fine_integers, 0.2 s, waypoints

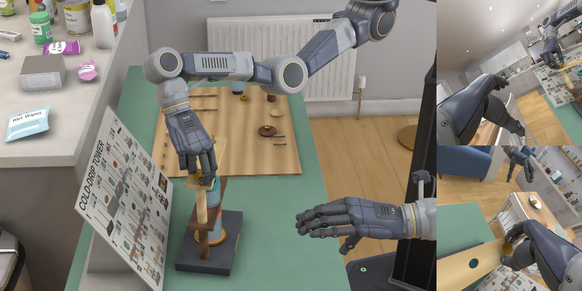R 633 -379 272, -1 -3 -100, 48 88 -3, 34, tips 15 22 125, 24 72 126, 6 71 126, -10 40 66, -21 39 59. L 712 -67 289, 26 -68 -69, -43 56 -71, 96, tips 15 12 123, 21 -106 124, 4 -106 125, -13 -107 122, -28 -104 102. Base. Camera 1501 203 1013, -72 -44 -54, -50 86 -3
63291,-37948,27193,-7736,-30370,442,3424,1518,2234,12452,2353,7170,12576,578,7146,12552,-982,3993,6559,-2105,3870,5928,71186,-6665,28869,-7963,27199,-12084,9600,1507,1204,12307,2107,-10568,12422,401,-10622,12529,-1251,-10689,12155,-2811,-10438,10221,0,0,0

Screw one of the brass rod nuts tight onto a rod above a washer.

63299,-37954,27166,-7824,-30334,438,2462,1518,2734,12452,2353,6570,12576,678,6646,12552,-987,3983,6560,-2073,3873,5927,71208,-6679,28855,-7963,27202,-12074,9600,1507,1204,12307,2107,-10568,12422,400,-10622,12529,-1251,-10689,12155,-2811,-10438,10221,10,8,4
